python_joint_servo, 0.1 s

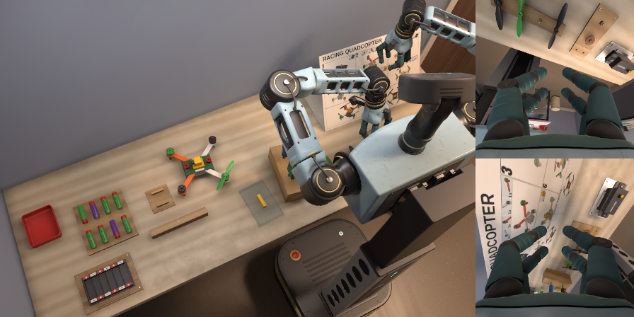R joints 92 67 -78 114 -84 102 32, 424 -278 269, 0 0 -100, -96 -27 0, 22, tips 19 -19 131, 19 19 131, -19 19 131, -19 -18 131. L joints 104 3 -98 110 -61 67 32, 221 -103 213, -32 -13 -94, 38 -92 -1, 22, tips 18 19 131, 19 -19 131, -19 -19 131, -19 19 131. Torso joints 724. Base. Camera -275 679 1477, 42 -23 -88, -44 -90 3
right.servo_j([1.601, 1.172, -1.355, 1.997, -1.460, 1.783, 0.564])
right.gripper.move(0.022)
right.move_thumb(0.019, -0.019, 0.131)
right.move_index(0.019, 0.019, 0.131)
right.move_middle(-0.019, 0.019, 0.131)
right.move_ring(-0.019, -0.018, 0.131)
left.servo_j([1.820, 0.056, -1.715, 1.919, -1.069, 1.170, 0.557])
left.gripper.move(0.022)
left.move_thumb(0.018, 0.019, 0.131)
left.move_index(0.019, -0.019, 0.131)
left.move_middle(-0.019, -0.019, 0.131)
left.move_ring(-0.019, 0.019, 0.131)
torso.move(0.724)
base.move(0.000, 0.000, 0.000)

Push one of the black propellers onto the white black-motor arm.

right.move_index(0.019, 0.020, 0.131)
right.move_middle(-0.019, 0.018, 0.131)
right.move_ring(-0.019, -0.018, 0.130)
left.servo_j([1.723, 0.012, -1.859, 1.899, -1.200, 1.049, 0.551])
left.move_index(0.019, -0.020, 0.131)
left.move_middle(-0.019, -0.020, 0.131)
